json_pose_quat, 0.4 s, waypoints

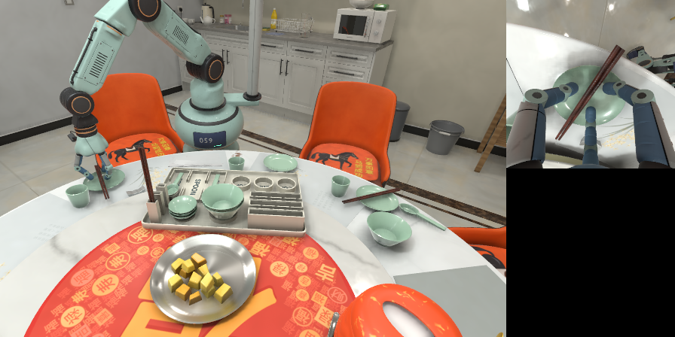R 341 -367 30, 0 0 -100, -43 90 0, 43, tips 0 -30 146, 25 15 146, -26 15 146. Base. Camera 1200 28 569, -83 12 -54, 13 99 2
{"arm": {"position": [0.341, -0.367, 0.030], "rotation": [0.000, -0.220, 0.975, 0.001], "gripper": 0.043, "thumb": [0.000, -0.030, 0.146], "index": [0.025, 0.015, 0.146], "middle": [-0.026, 0.015, 0.146]}, "base": [0.000, 0.000, 0.000]}

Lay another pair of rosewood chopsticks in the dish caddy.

{"arm": {"position": [0.340, -0.367, 0.027], "rotation": [0.001, -0.220, 0.976, 0.000], "gripper": 0.036, "thumb": [0.000, -0.026, 0.146], "index": [0.022, 0.013, 0.146], "middle": [-0.022, 0.013, 0.146]}}
